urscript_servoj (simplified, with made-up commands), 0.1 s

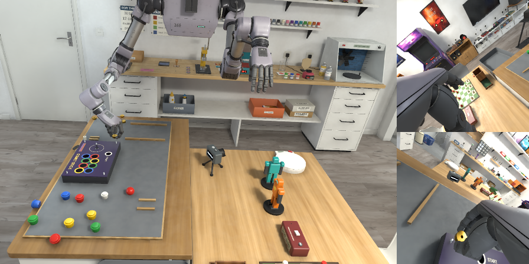R joints 3 26 83 63 -81 -84, 393 -347 984, 0 0 -100, 22 98 0, 18, tips 15 29 124, 22 61 125, 5 62 125, -12 43 55, -28 40 51. L joints 40 -3 105 -3 -108 -1, 589 256 1362, 0 0 -100, -100 0 0, 96, tips 15 12 123, 26 -105 124, 5 -106 125, -16 -106 122, -40 -102 103. Torso joints 747. Base. Camera 1650 3 1723, -87 5 -48, 1 100 7
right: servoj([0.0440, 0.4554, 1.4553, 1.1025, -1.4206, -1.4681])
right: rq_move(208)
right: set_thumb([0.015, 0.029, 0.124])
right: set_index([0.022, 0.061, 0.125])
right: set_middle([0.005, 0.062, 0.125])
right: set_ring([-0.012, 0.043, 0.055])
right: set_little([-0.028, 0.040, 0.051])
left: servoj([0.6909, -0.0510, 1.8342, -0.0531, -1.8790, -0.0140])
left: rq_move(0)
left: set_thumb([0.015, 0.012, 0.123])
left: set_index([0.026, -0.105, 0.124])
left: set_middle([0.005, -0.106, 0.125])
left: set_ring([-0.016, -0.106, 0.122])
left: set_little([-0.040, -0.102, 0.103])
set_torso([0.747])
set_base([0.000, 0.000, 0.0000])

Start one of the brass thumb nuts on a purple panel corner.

right: servoj([0.0479, 0.4397, 1.4239, 1.0913, -1.4073, -1.4934])
right: rq_move(248)
right: set_thumb([0.017, 0.044, 0.120])
right: set_index([0.021, 0.054, 0.124])
right: set_middle([0.005, 0.055, 0.122])
right: set_ring([-0.012, 0.043, 0.056])
right: set_little([-0.027, 0.040, 0.051])
left: servoj([0.6910, -0.0500, 1.8346, -0.0526, -1.8796, -0.0141])
